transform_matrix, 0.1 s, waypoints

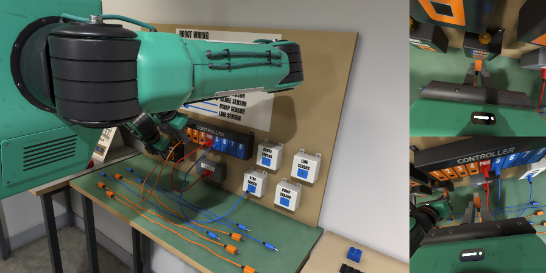R 562 38 1024, 58 0 -82, -1 -100 0, 15. L 637 194 884, 58 0 -81, 0 -100 0, 15. Base. Camera -146 -589 1385, 75 57 -35, 62 -79 5
right matrix: 0.816 -0.006 0.579 0.562 -0.006 -1.000 -0.002 0.038 0.579 -0.001 -0.816 1.024; gripper: 0.015
left matrix: 0.814 -0.003 0.581 0.637 -0.005 -1.000 0.002 0.194 0.581 -0.005 -0.814 0.884; gripper: 0.015
base: 0.000 0.000 0.000

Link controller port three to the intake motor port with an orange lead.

right matrix: 0.817 -0.011 0.577 0.563 -0.010 -1.000 -0.006 0.038 0.577 -0.001 -0.817 1.023; gripper: 0.000
left matrix: 0.812 0.005 0.584 0.648 0.001 -1.000 0.007 0.194 0.584 -0.006 -0.812 0.884; gripper: 0.000
base: 0.000 0.000 -0.001
